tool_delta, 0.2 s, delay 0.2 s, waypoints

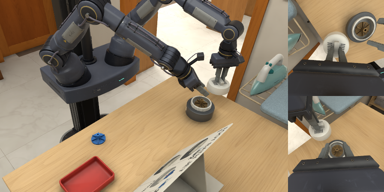R 263 618 813, 71 70 9, 13 0 -99, 44. L 352 621 897, 0 100 0, -98 0 -21, 15. Base. Camera 1591, 2 63 78, 100 -3 0

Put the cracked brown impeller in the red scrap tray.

R478500521500500501500 L500499500500500501485 B500500499
